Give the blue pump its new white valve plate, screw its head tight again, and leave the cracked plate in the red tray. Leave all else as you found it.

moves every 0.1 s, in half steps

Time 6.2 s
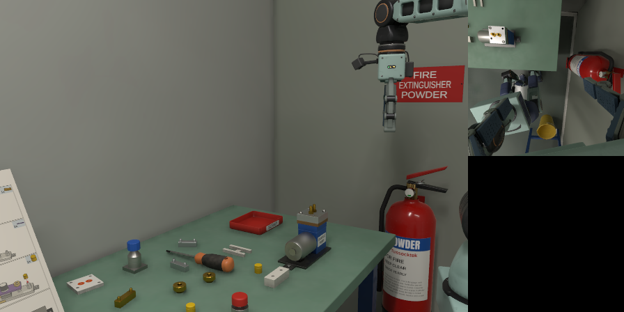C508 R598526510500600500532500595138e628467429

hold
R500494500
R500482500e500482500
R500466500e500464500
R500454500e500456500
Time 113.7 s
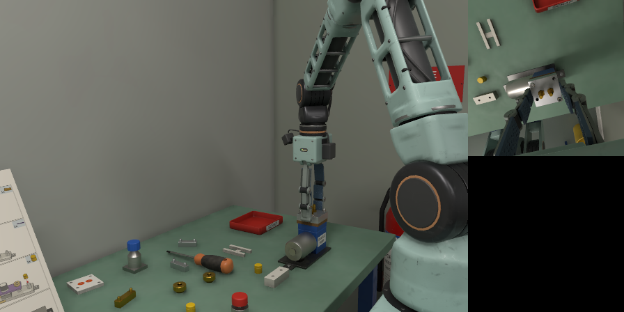C508 R547571493500600500559500580055e557453421

hold
hold
hold
hold
R500496500500500500490
R500492500
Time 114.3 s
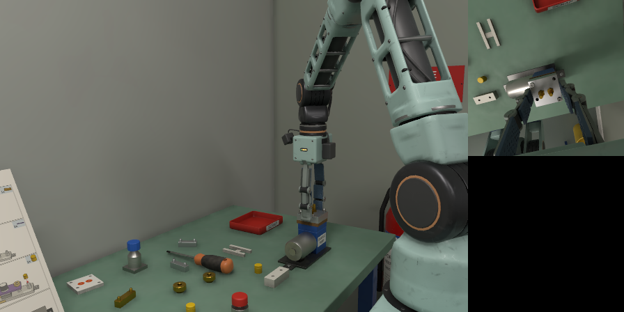C508 R547571493500600500559500580055e557453421

R500488500
R500490500
hold
R500490500
hold
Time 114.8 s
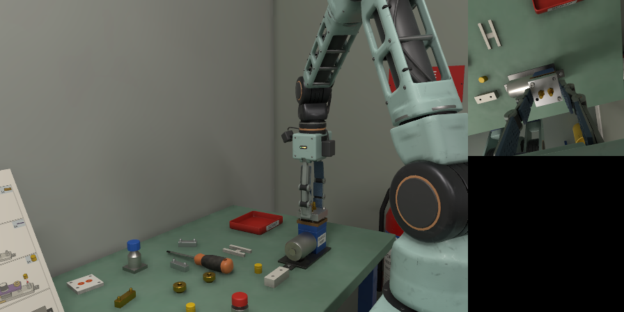C508 R546569493501600500559500580055e557453420

hold
hold
hold
hold
R500494500
R500488500
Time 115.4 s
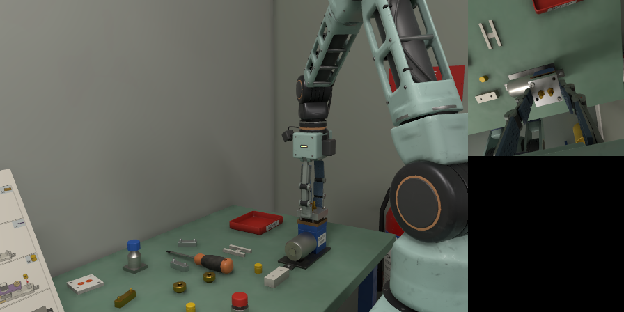C508 R547569493500600500559500580055e557453420

R500478500
R501472498
R501470498
R500470500
R497470503
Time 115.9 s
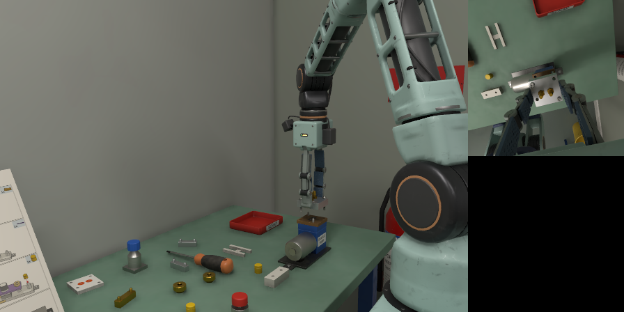C508 R547562493500600500559500580055e559451416

R491472507
R477478517
R462488526
R450518535
R447548538
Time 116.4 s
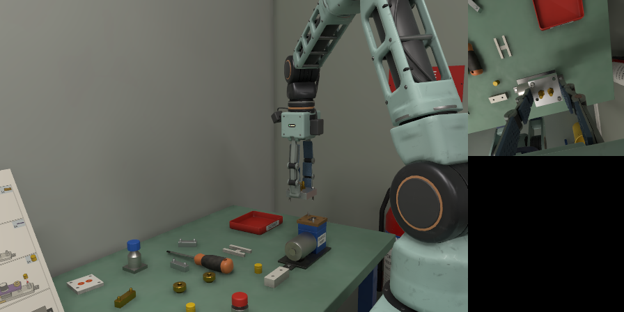C508 R539559498501600500559500580055e555453421

R450568537
R457576533501500503500
R464580527
R470578523
R479572516
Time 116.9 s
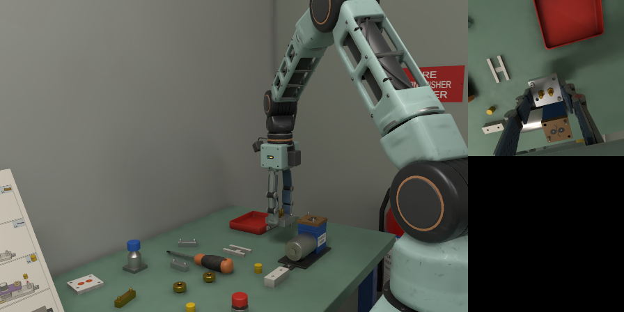C508 R528579507500600499559501580055e547464435

R486560510
R494544504
R499530502
R500518500
R501512498500500500517
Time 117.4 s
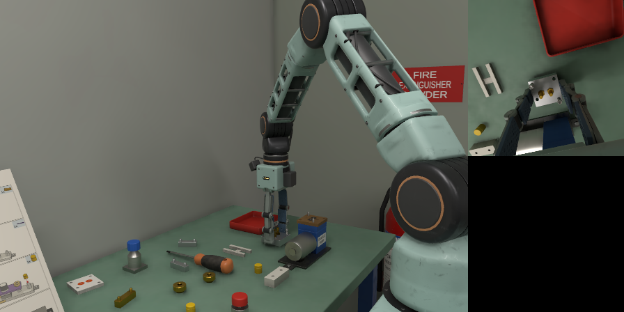C508 R526590508500600500559500580055e544469441

hold
hold
hold
hold
hold
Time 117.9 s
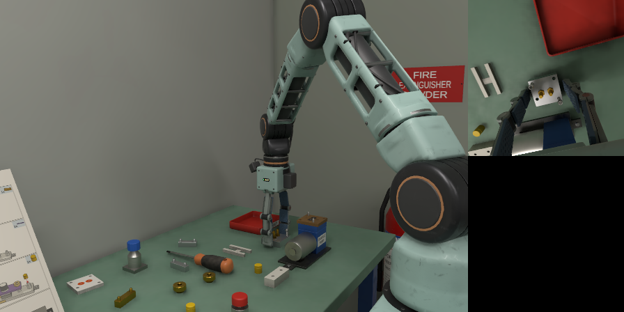C508 R526591508500600500559500580072e544469441

R500486500
R500470500
R500454500
R500448500
R503454497
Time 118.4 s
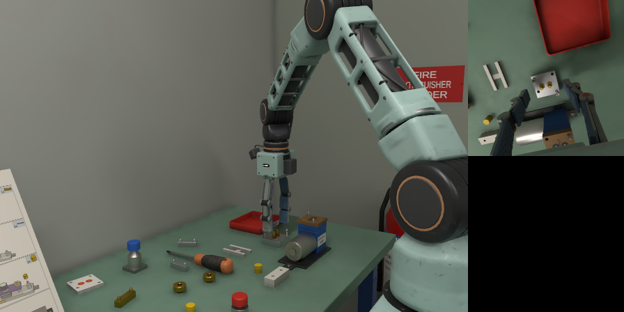C508 R526582508500600500559500580072e546465437

R509464493
R523456483
R538442474
R550438465
R556446459
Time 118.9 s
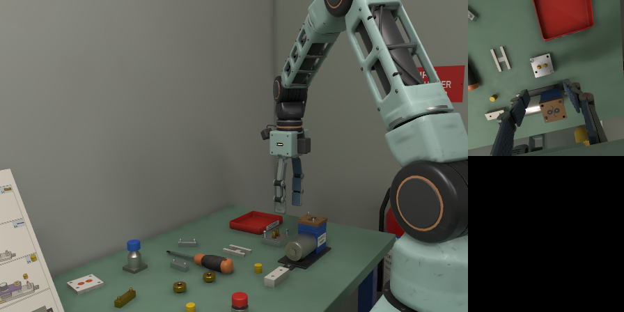C508 R535567501499600500559500580072e552457428

R559462458
R556478459
R541496471
R526504482
R512506492
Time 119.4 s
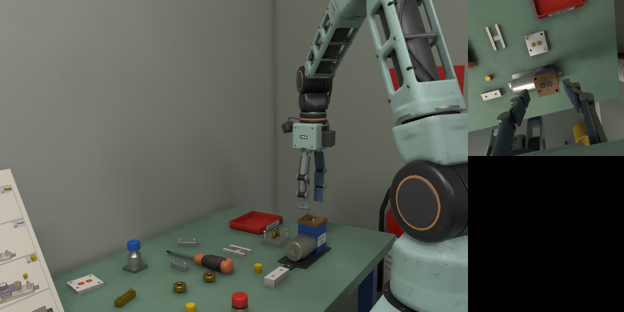C508 R546564493499600500559500580072e559452418

hold
hold
hold
R499510502
R500522500
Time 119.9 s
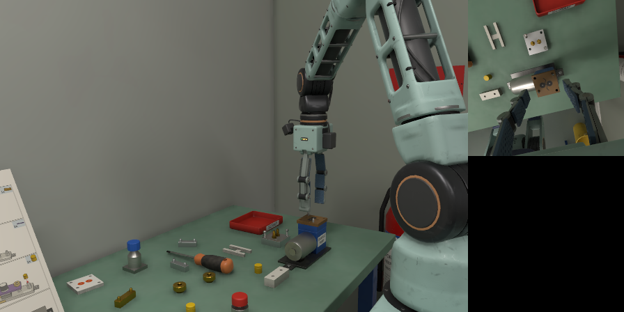C508 R547565493500600500559500580072e558452418

R500532500
R500538500
R500530500
R500518500
R500508500
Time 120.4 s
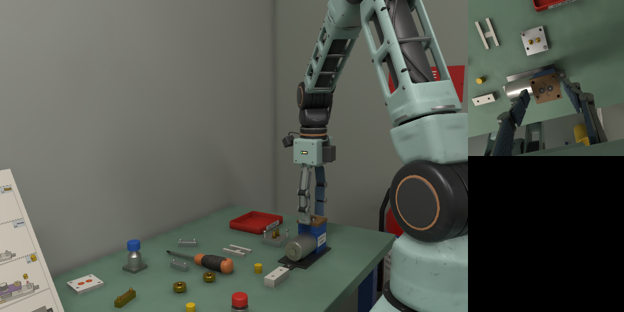C508 R547573493500600500559500580072e557454422

hold
hold
R500500500501500498479
hold
hold
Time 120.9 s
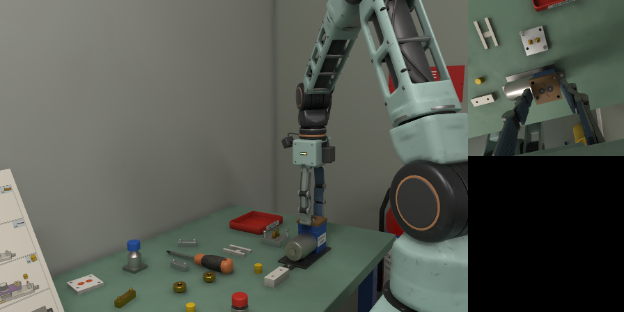C508 R546573493500600500559500580061e557454422

hold
hold
hold
R500500500500500500494
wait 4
R500494500
